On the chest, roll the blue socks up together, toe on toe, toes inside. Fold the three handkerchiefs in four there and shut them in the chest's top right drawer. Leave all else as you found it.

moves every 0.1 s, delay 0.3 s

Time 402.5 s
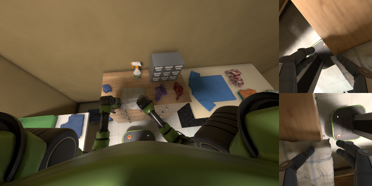C563 R506707321500600492503492400051t500465645i512533646m488533646e561653241 L448705315487598484562521576050t500534646i512467647m488467647e443652224

Rt500497501
hold
Lt500501500
hold
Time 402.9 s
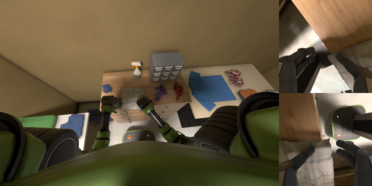C563 R506707321500600492503492400051t500465645i512533646m488533646e561653241 L450706315488598483559521578050t500534646i512467647m488467647e443652225

Lt500502500
Rt500495500i500502500m500502500 L500501498t500504501i500498500m500498500
R501502498 L500501495t500505501
R502501496 L500501491t500505501
R503501494500500500500t500495501 L501501489500500500500t500505500
R503500494502500500500 L502501489502499498500t500504500
R503498493506500500500 L503499490506498495500
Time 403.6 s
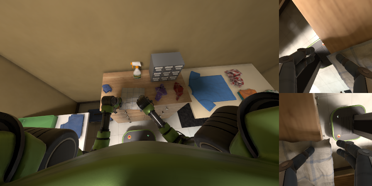C563 R506707321500600492503492400052t500465645i512534646m488534646e561653241 L451706315488598483558520579051t500534645i512466647m488466647e443652225

R503495492510501500500t500499500 L503497491511497492500
R503492492513501500500t500501500 L504494493515496490500
R502490493515501500500t500503499 L504492494517496489500t500498500
R501492494517500500500t500504499 L504494495518495488500
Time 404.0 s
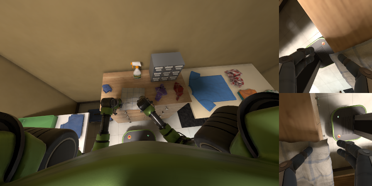C563 R507707319500600494503494400058t500460646i512535646m488535646e563653239 L451706312490598486558518580056t500538645i512465647m488465647e443651220

R501496495519500500500 L503497496519495488500
R500500496520499501500 L502501497520496488500t500498500
R501504496521499501500 L501504498521496488500t500499500
R500506497521499501500 L501506497521496488500
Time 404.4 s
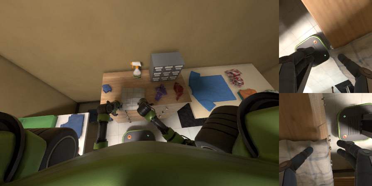C563 R507705317500600509502509400055t500462645i512535646m488535646e569651234 L452704311502600502555497583055t500538646i512465647m488465647e445648209

R500507497522499501500 L500507497520496489500
R500507497522499501500 L500505498515496492500
R500506498521498501500
R500505498515498501500
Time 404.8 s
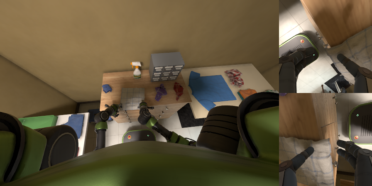C563 R507705317500595531502531405054t500464645i512535646m488535646e577649232 L453705311515596524550472582054t500536646i512465647m488465647e451643199

R499503499509499501500
R499501500
hold
hold
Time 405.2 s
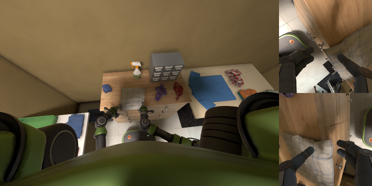C563 R507707317498586551503551414054t500464645i512535646m488535646e583648234 L453706311520591536545458579054t500536646i512465647m488465647e456641196

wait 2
R500500501 L500500502 B499500500
R500500504 L499500504 B496500500
R499500507 L499500507 B493500500
R499499509 L499499509 B491500500
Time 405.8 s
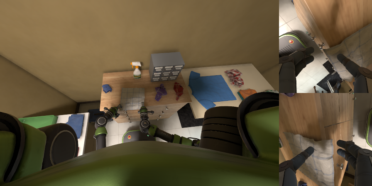C563 R507708317498584554503554416054t500464645i512535646m488535646e584648235 L454706311521591537545458579054t500536646i512465647m488465647e456641196

R499499512 L499499512 B489500500
R499499515 L498499515 B487500500
R499500517 L498500517 B485500500
R499500518 L499500518 B484500500
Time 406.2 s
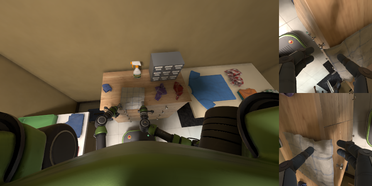C563 R507708318498584554503554416054t500464645i512535646m488535646e582648234 L453706312521591536545458579054t500536646i512465647m488465647e455642197

R498500519 L499500519 B484500500
R498499519 L499499519 B485500500
R498499519 L498499519 B485500500
R499500518 L498500518 B486500500
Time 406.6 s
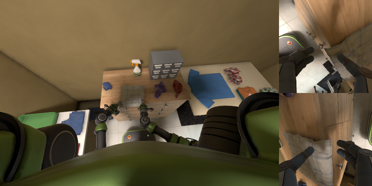C563 R507708323498584554503554416054t500464645i512535646m488535646e579649232 L453706317521591536545458579054t500536646i512465647m488465647e453644201

R499500516 L499500516 B488500500
R499500513 L499500513 B491500500
R499500511 L499500511 B493500500
R499500508 L500500508 B495500500
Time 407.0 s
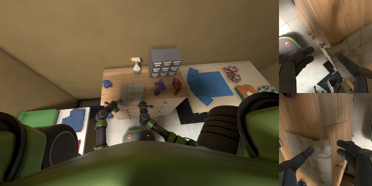C563 R506708330498584554503554416054t500464645i512535646m488535646e574650234 L453706324521591537545458579054t500536646i512465647m488465647e451647207

hold
hold
hold
hold
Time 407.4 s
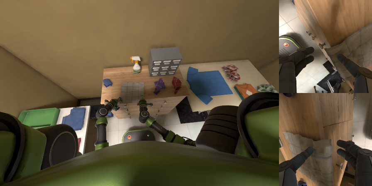C563 R506708334498584554503554416054t500464645i512535646m488535646e572651234 L452706328521591537545458579054t500536646i512465647m488465647e450648210

hold
hold
R500503497505500500500 L500500499504498498500
R501507495510500500500 L501501499508496496500
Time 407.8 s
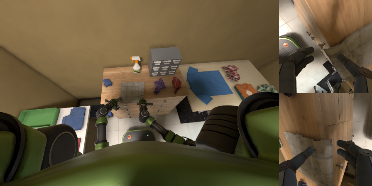C563 R506708334498584554503554416054t500464645i512535646m488535646e571651234 L452706328521591536545458579054t500536646i512465647m488465647e450648210

R501510493515500500500 L501503499511494494500
R501510493517500501500 L501503499513492494500
R500509495519499501500 L501505499515491493500
R500508497519499501500 L501505500516491493500
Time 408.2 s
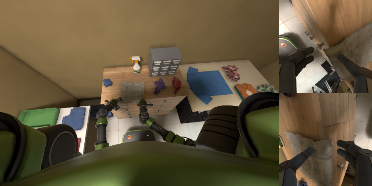C563 R506709334498581559503559419054t500464645i512535646m488535646e572651234 L453706328522588541542453578054t500536646i512465647m488465647e450648209

R499507499519499501500 L501507500517492493500
R499506501518499501500 L500507501518493493500
R499506502517499501500 L500507502518494493500
R499505504516499501500 L500507503518495494500
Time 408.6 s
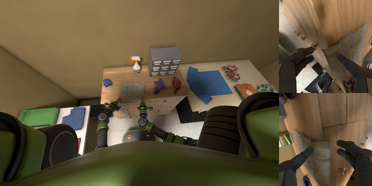C563 R506712333497568573503574432054t500464645i512535646m488535646e574651236 L453708329524579556531439573054t500536646i512465647m488465647e451646205

R499503505515498501500 L500506504517495494500
R499502506513499501500 L500506504516495495500
R499501505509499501500 L500504503511496496500
hold
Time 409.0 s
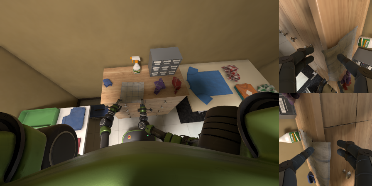C563 R506713334496553585503585447054t500464645i512535646m488535646e571652239 L454710330526565572522424561054t500536646i512465647m488465647e452646205

hold
R500500500501500500500
L500499500501500500500
hold
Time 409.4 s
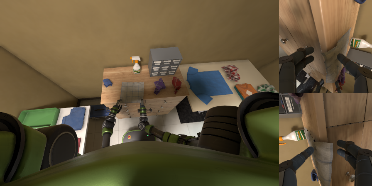C563 R506713335495544589503590456054t500464645i512535646m488535646e568652241 L454711331525555579516417553054t500536646i512465647m488465647e450647207

hold
hold
R500500502504500500500t500504500i500496500m500496500 L501500500t500496500i500504500m500504500
R500501503507500500500i500495500m500495500 L501501500t500495500i500505500m500505500
R500501504509500501500t500505500 Lt500495500i500505500m500505500
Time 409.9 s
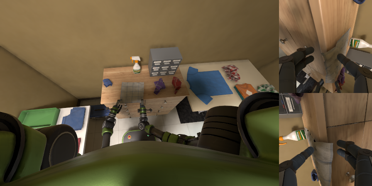C563 R506713335495544590503590456054t500464645i512535646m488535646e567653241 L454711331525554580516416552054t500536646i512465647m488465647e450647207

R500500504508500501500t500504500i500495500m500495500 Lt500495500i500506500m500505500
Rt500504500i500496500m500495500 L501500500t500495500i500506500m500505500
R500498502503500500500t500504500i500495500m500495500 Lt500495500i500506500m500505500
Rt500504500i500496500m500495500 Lt500495500i500506500m500505500
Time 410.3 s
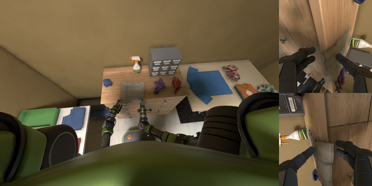C563 R506713336495539592503592461046t500468645i512531646m488531646e565653242 L454711331525554580516416552046t500532646i512469647m488469647e450647207

R500498499t500504500i500496500m500495500 Lt500495500i500506500m500505500
R500498498499500500500t500504500i500496500m500495500 Lt500495500i500506500m500505500
R500497497498500500500t500504500i500496500m500495500 Lt500495500i500506500m500505500
R501497497t500504500i500496500m500495500 Lt500495500i500506500m500505500
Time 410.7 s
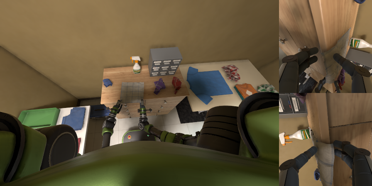C563 R506713337494534594502594466036t500472645i512526646m488525646e563653243 L454711331525554580516416552034t500526646i512476647m488475647e450647207

R501498497497500500500t500504500i500496500m500495500 Lt500495500i500506500m500505500
R500498497497500500500t500504500i500496500m500495500 Lt500495500i500506500m500505500
R500498497497500500500t500504500i500496500m500495500 Lt500495500i500506500m500505500
R500497497497500500500t500504500i500496500m500495500 Lt500495500i500506500m500505500
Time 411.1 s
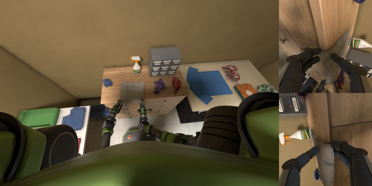C563 R506713337494536593502593464026t500477645i512521646m488520646e564653243 L454711331525554580516416552021t500520646i512483647m488481647e450647207

R500498497497500500500t500504500i500496500m500495500 Lt500495500i500506500m500505500
R500498498t500504500i500496500m500495500 Lt500495500i500506500m500505500
Rt500504500i500496500m500495500 Lt500495500i500501499m500505500
Rt500504500i500496500m500495500 Lt500495500m500505500
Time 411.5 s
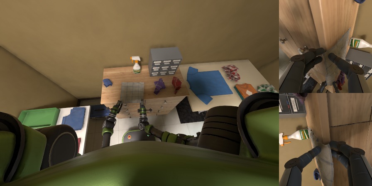C563 R506712336495539592502592461016t500482645i512517646m488514646e566653242 L454711331525554580516416552009t500514646i512490647m488486647e450647207

Rt500504500i500496500m500495500 Lt500495500m500505500
Rt500504500i500496500m500495500 Lt500494500m500505500
Rt500504500i500496500m500495500 Lt500494500m500506500
Rt500504500i500495500m500495500 Lt500498499m500504499
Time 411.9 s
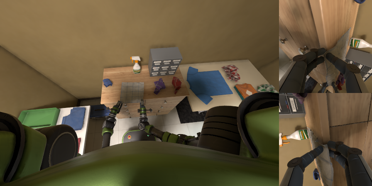C563 R506712336495540591502592460006t500487645i512512646m488508647e567653241 L454711331525554580516416552000t500508646i512492647m488492647e450647207

Rt500505500i500495500m500495499 Lt500490495i500508497m500509496
Rt500501500i500495500 Lt500482490i500514494m500515492
Rt500501499i500494500 Lt500476486i500518492m500519490
Rt500503499i500496500m500497499 L500501501t500478487
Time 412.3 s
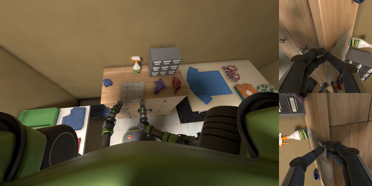C563 R506712336495540591502592460000t500489646i512508647m488505648e567653242 L454711331525554580516416552000t500506647i512491647m488494648e450647207

Rt500511496i500494497m500491496
Rt500519491i500489493m500486493 Lt500483491i500512494m500514493
Rt500524487i500485491m500481490 Lt500487494i500509496m500511495
Lt500491496i500506498m500508497
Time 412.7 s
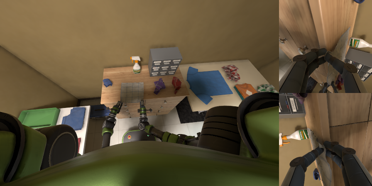C563 R506712336494540591502592460000t500489646i512504648m488504648e567653242 L454711331525554580516416552000t500503645i512494646m488496647e450647207

Lt500494498i500503499m500505498
hold
L500501501
hold
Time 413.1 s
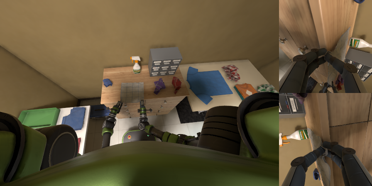C563 R506712336495540591502592460000t500492645i512502646m488503647e567653242 L454711331525554580516416552000t500504645i512494646m488496647e450647207

R500494500496500499500 L500496500498500501500
R501486500492500499500 L500489500495501501500
R501478500488500499500 L501482501493502502500
R501474502486500499500 L501476502491503503500
R500471507485501499500 L501474507489504504500
R500471514484501499500 L500472514487504505500t500493497i500505498m500507497
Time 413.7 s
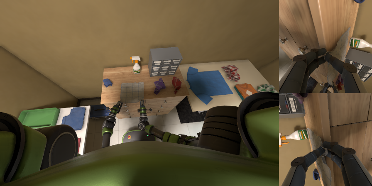C563 R506711336495542591502591458000t500492645i512502646m488503647e569652240 L454710331525555580517416552000t500503645i512493646m488495647e450647206

R500471521483501499500 L499472521486504505500i500506498
R500473526482501499500 L498472527485504506500t500492496m500508497
R500474529482501500500 L498475530485504506500t500491495i500507497m500509496
R500477530481501500500 L499478531484503506500t500490495
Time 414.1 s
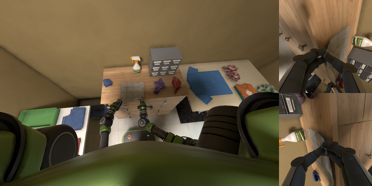C563 R506703337496557582503582443000t500492645i512502645m488502647e573651236 L455703333526565571523424561000t500503645i512493646m488495647e450646204

R500479531481501500500 L499481530484502507500
R499481531480501500500 L499483531484501507500
R499483531480502499500 L499484531484501507500
R499485531480502499500 L499486532484501507500
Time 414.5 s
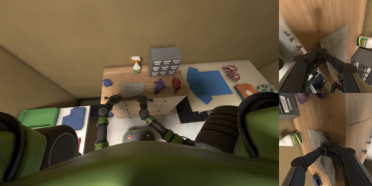C563 R506695345498573569502569427000t500492645i512501645m488502647e569651235 L455695341525577559530436571000t500504645i512494646m488496647e448649212

R499487531481501499500 L499488532484501507500
R500489531481501500500 L499490532485501507500
R500491530483501500500 L500491531486501506500
R500493528484501500500 L500493529487501506500
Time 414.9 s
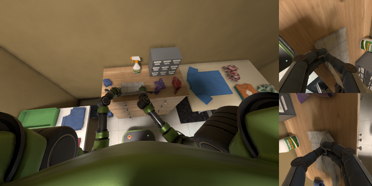C563 R506690355499586552501552414000t500492645i512501645m488502647e559653242 L455690351520588544536452580000t500504645i512494646m488495647e445653226

R500495521488501500500 L501495522490501504500
R500497512
hold
R500498500499500500500
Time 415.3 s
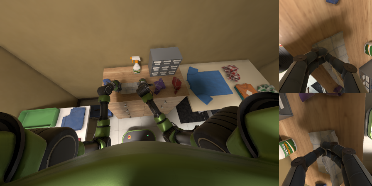C563 R506687364500594534499534406000t500492645i512501645m488502647e550654255 L454688360514595529540468586000t500504645i512494646m488495647e444654243

hold
R500499499
hold
hold
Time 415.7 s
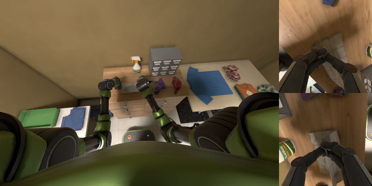C563 R506687367500596528499528404000t500492645i512501645m488502647e548653260 L455687363512596524541473587000t500504645i512494646m488495647e443653249

R500500501499500500500 L500500501499500501500
R501502507495500500500 L501502507496501502500
R501505514491501500500 L502505515492501504500
R502509522486502500500 L503509523488502506500
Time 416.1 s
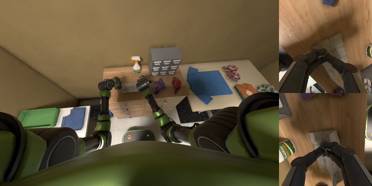C563 R506687367500596528499528404000t500492645i512501645m488502647e547653260 L455687364512596524541473587000t500504645i512494646m488495647e443653249

R502513526483502500500 L503512527485502508500
R502515528481502500500 L503515529483502509500
R502516527481502500500 L503516528482502509500t500488494i500508497m500511495
R502518525482502501500 L503518526483502508500t500489495i500507497m500510496
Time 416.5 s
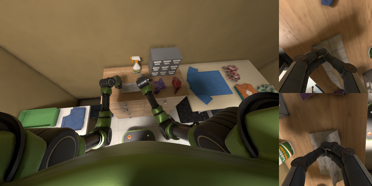C563 R506688371500598520498520402000t500492645i512501645m488502647e545652267 L455689368509598518543480588000t500504645i512494646m488495647e443653257

R502519524483502501500 L503519523485502508500t500488494i500508497m500511495
R502521522484502501500 L502521521487503507500t500486492i500509495m500512494
R501522520486502501500 L502522519488503507500t500484491i500511495m500514493
R501523517487502501500 L502523518489502506500t500482490i500512494m500515492
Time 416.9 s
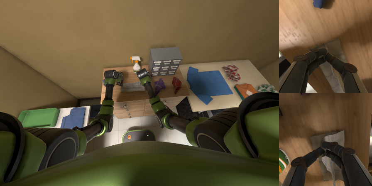C563 R507694379500600500496500400000t500492645i512501645m488502647e540647282 L456694376499600499546502589000t500504645i512495646m488496647e445648274

R501522514489502501500 L501522515490502506500t500481488i500513493m500517491
R501515509492502501500 L501515509493501504500t500480488i500514493m500518491
R501508504
Lt500485492i500510496m500513494
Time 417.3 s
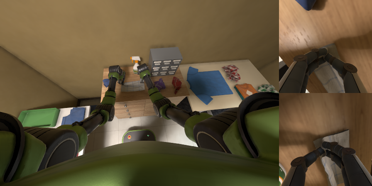C563 R507701385499598483494483402000t500492645i512501645m488502647e536639296 L456702382491598484548518586000t500503645i512495646m488496647e447641289

Lt500491496i500505498m500509496
hold
L500500499
hold
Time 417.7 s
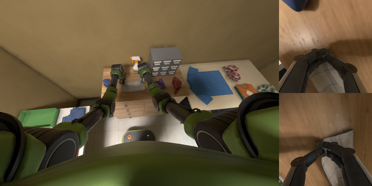C563 R507705387498597476492476403000t500492645i512501645m488502647e535634302 L456706384488597478548525584000t500503645i512495646m488496647e448636295

hold
L500499499
hold
R501498496 L500498496
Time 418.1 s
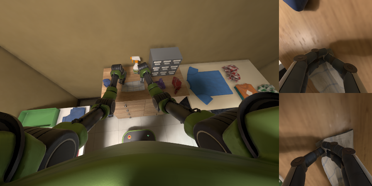C563 R507705388498597476492476403000t500492645i512501645m488502647e535634303 L456706384488597478548525584000t500503645i512495646m488496647e448636296

R501497493 L501497493
R501497491 L501497491
R501497491 L501497490
R501500491 L501500491
